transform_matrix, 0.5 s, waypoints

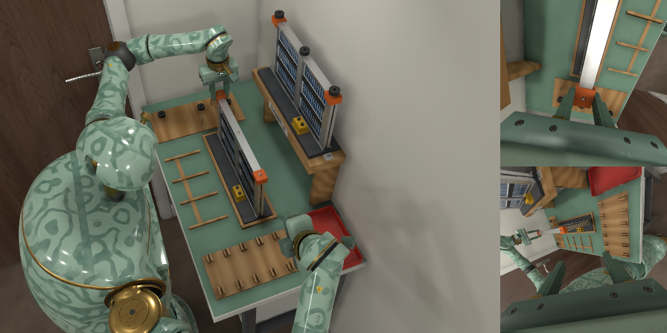R 433 -140 325, -3 70 -71, 4 -71 -70, 69. L 446 453 208, 0 1 -100, -100 -4 0, 32. Base. Camera 176 -625 1259, 20 58 -79, 95 -32 1
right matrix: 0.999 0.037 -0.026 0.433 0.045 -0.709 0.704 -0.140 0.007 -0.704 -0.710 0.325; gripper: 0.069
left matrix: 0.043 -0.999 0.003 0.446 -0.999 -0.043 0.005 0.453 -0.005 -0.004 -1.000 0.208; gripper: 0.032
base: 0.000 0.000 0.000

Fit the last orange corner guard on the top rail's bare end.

right matrix: 0.999 0.037 -0.026 0.433 0.045 -0.709 0.704 -0.141 0.008 -0.704 -0.710 0.326
left matrix: 0.043 -0.999 0.005 0.445 -0.999 -0.043 0.003 0.453 -0.002 -0.005 -1.000 0.210; gripper: 0.027
